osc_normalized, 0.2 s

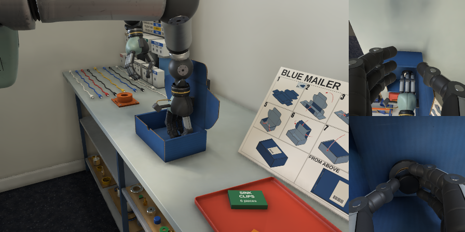R 559 -29 833, 0 -1 -100, -5 100 -1, 28, tips 0 -20 144, 23 12 144, 0 26 147, -23 22 147. L 539 254 981, 0 -34 -94, 100 0 0, 29, tips 0 24 145, 23 -23 146, 0 -23 147, -23 -23 146. Base. Camera 142 -783 1265, 43 82 -39, 89 -46 0

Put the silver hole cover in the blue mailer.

[0.000, 0.000, 0.000, 0.000, 0.000, 0.000, 0.79, 0.000, -0.037, 0.009, 0.000, 0.027, 0.004, 0.000, 0.021, 0.004, 0.000, 0.020, 0.004, 0.000, 0.000, 0.000, 0.000, 0.000, 0.000, 0.53, 0.000, 0.000, 0.000, 0.000, 0.000, 0.000, 0.000, 0.000, 0.000, 0.000, 0.000, 0.000, 0.000, 0.000, 0.000]
